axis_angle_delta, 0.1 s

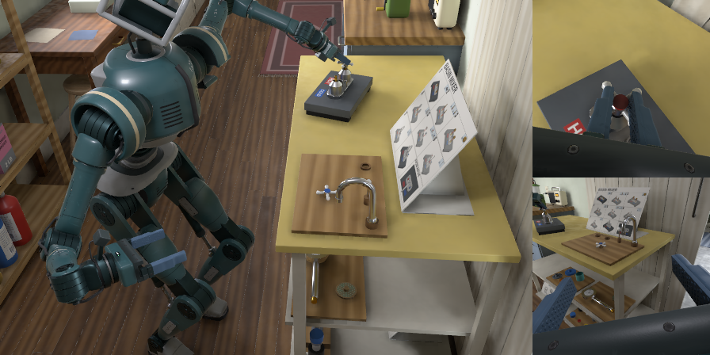R 333 -398 182, 52 85 -7, 84 -50 23, 110. L 352 692 144, 53 56 -64, 72 -69 0, 18. Base. Camera 899 -1010 952, -37 71 -60, 90 44 -5

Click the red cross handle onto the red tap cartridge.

right position: 0.0 0.0 0.0
left position: 0.0 -0.1 0.4; rotation: -0.39 0.89 -0.23 0.6; gripper: 0.0
base: 0.0 0.0 0.0
